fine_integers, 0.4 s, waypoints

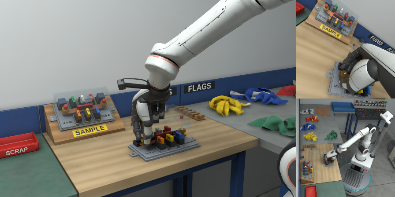R 438 -328 53, 1 1 -100, 39 -92 0, 27, tips 21 42 176, 34 90 178, 9 90 178, -14 57 89, -31 57 80. Base. Camera 310 536 415, 12 -96 -26, -99 -12 -2
43762,-32791,5349,-30720,-6274,-120,2692,2080,4206,17613,3417,9028,17767,883,9029,17765,-1396,5662,8892,-3100,5653,8037,0,0,0

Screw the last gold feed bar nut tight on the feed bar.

43637,-32726,5312,-29863,-9536,-44,2672,2088,4235,17614,3461,9007,17754,886,9018,17768,-1397,5681,9356,-3017,5516,8344,-7,4,0
